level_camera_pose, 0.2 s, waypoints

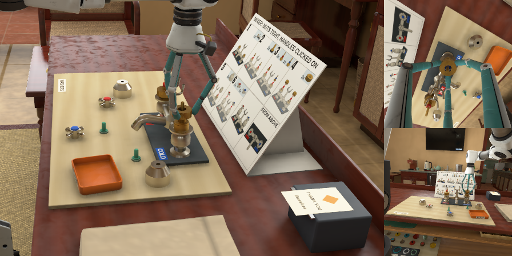R 6 496 1055, 0 100 0, -99 0 -13, 40, tips 0 -26 199, 23 13 199, -23 14 199. Base. Camera 626, 3 45 89, 100 -6 0
R501624514500600500401500487040t500500500i500500500m500500500 B500500500

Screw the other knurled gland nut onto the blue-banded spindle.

R502625514500600500401500487025t500513497i484491495m517489494
